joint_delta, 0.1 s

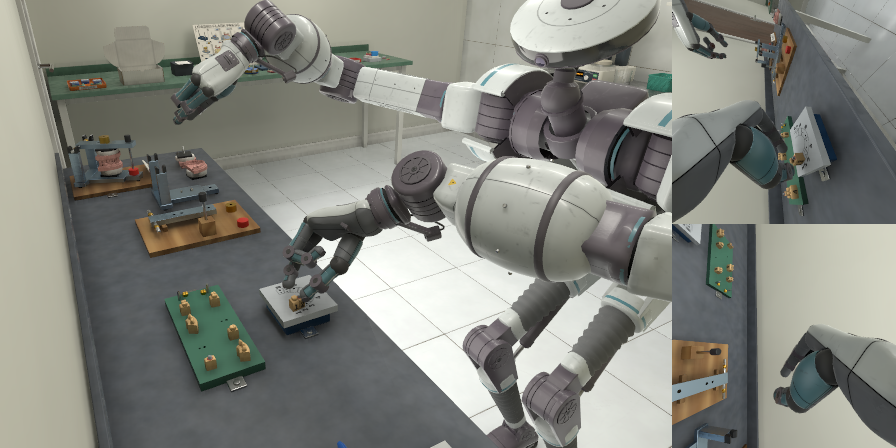R joints 131 70 -69 111 63 -66 -13, 806 -407 260, 54 -47 -70, 72 69 9, 10, tips 21 37 153, 23 80 155, 9 55 93. L joints 134 47 -96 124 43 -50 9, 760 30 77, 70 15 -70, -27 96 -7, 9, tips 21 -37 153, 23 -79 155, 9 -53 87. Torso joints 268. Base. Camera 1046 670 527, -43 -79 -44, -88 48 0

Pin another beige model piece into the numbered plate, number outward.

R498500499500500502500501t500500500i500500500m500500500 L501460512480479428559500t500500500m500500503 T501 B500500500
